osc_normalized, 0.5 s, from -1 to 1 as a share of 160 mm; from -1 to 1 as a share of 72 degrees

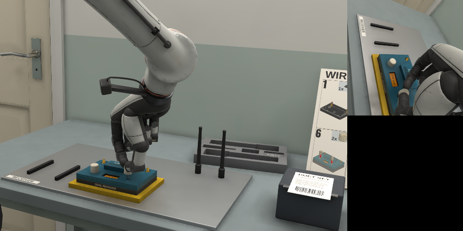R 516 -62 62, -1 0 -100, 75 67 -1, 2, tips 25 50 155, 26 83 157, 9 64 90, -14 61 80, -31 59 73. Base. Camera -298 -369 396, 94 25 -24, 26 -96 4

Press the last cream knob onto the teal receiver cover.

[0.001, -0.002, -0.062, 0.000, 0.000, 0.000, 1.00, 0.000, 0.000, 0.000, 0.000, 0.000, 0.000, 0.000, 0.000, 0.000, 0.000, 0.000, 0.000, 0.000, 0.000, 0.000, 0.000, 0.000, 0.000]
